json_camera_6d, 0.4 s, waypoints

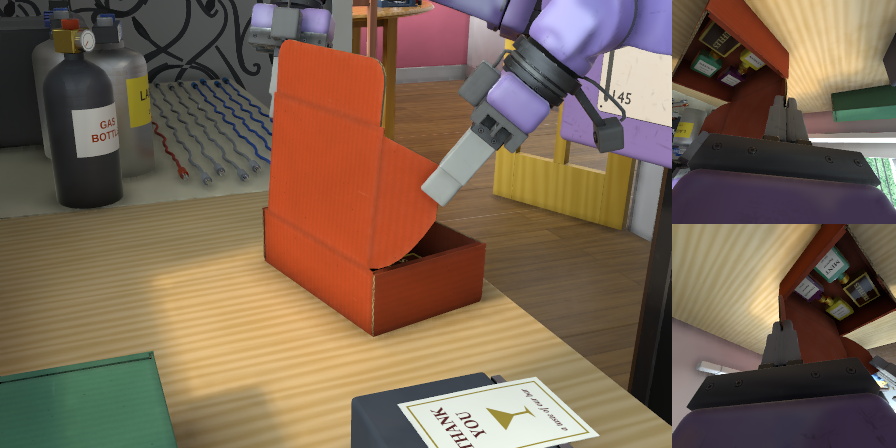R -66 -138 928, -13 99 0, 98 13 -14, 2. L 100 -36 722, -59 72 36, -23 29 -93, 5. Base. Camera 1119, 0 -93 -36
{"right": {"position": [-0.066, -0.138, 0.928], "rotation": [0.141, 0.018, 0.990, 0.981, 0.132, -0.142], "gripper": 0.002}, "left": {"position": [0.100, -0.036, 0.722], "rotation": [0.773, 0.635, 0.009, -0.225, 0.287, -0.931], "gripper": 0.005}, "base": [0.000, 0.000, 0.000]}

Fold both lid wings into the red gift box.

{"right": {"position": [-0.046, -0.133, 0.928], "rotation": [0.446, 0.135, 0.885, 0.849, 0.249, -0.466], "gripper": 0.000}, "left": {"position": [0.105, -0.040, 0.747], "rotation": [0.747, 0.593, 0.301, 0.144, 0.298, -0.944], "gripper": 0.000}, "base": [0.000, 0.000, 0.002]}
